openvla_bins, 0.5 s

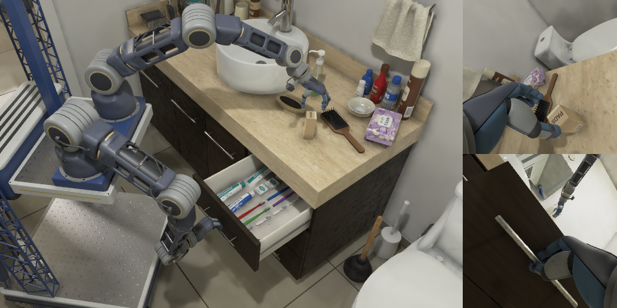R -56 264 1518, 62 13 78, 51 -81 -27, 0, tips 13 35 103, 17 41 105, 5 38 104, -11 41 101. L 293 -172 1447, 0 70 71, -99 -8 8, 57, tips 13 -5 105, 18 -74 106, 3 -74 105, -10 -75 102. Camera 1325, 0 -71 -71

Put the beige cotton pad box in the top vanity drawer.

128 128 128 128 128 128 0 128 128 128 128 128 128 128 127 127 128 128 128 127 156 156 126 127 127 151 128 124 128 128 131 128 128 133 128 128 132 128
